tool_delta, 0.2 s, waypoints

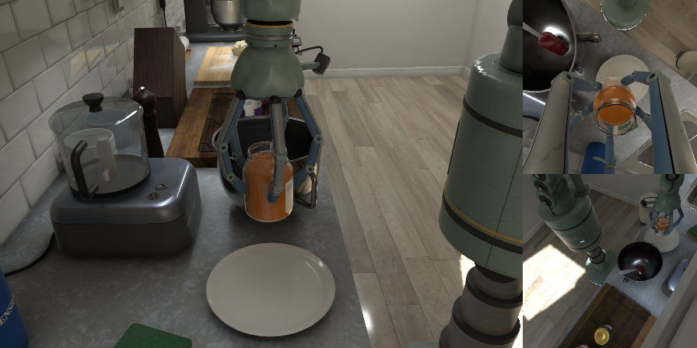R -3 329 553, -5 100 -2, -38 -3 -93, 63, tips 0 -33 190, 41 -13 191, 26 36 191, -21 29 191, -28 -9 191. Camera 507, -1 50 87, 100 2 0

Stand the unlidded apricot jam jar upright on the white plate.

R508523544499500494486t500544481i438525469m458443466r541450466l555521468
